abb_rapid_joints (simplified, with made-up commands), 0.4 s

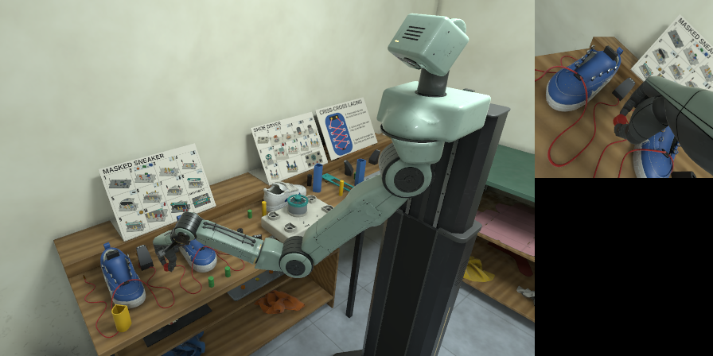R joints 48 34 75 -21 -74 33, 519 -575 86, 2 -6 -100, 16 -99 7, 8, tips 20 37 148, 21 76 150, 8 52 79, -13 50 71. Torso joints 632. Base. Camera 837 419 952, -54 -70 -47, -79 62 -1
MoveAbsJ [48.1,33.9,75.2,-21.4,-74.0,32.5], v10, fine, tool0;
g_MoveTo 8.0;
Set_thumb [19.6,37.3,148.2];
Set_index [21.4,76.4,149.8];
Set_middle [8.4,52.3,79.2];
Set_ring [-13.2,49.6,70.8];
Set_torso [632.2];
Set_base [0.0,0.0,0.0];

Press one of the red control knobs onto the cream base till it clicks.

MoveAbsJ [41.4,31.0,89.2,-32.4,-93.9,45.6], v300, fine, tool0;
g_MoveTo 0.0;
Set_thumb [21.6,52.8,143.5];
Set_index [23.6,60.5,144.8];
Set_middle [8.4,54.3,76.2];
Set_ring [-14.2,50.9,67.2];
Set_base [0.1,0.0,0.0];
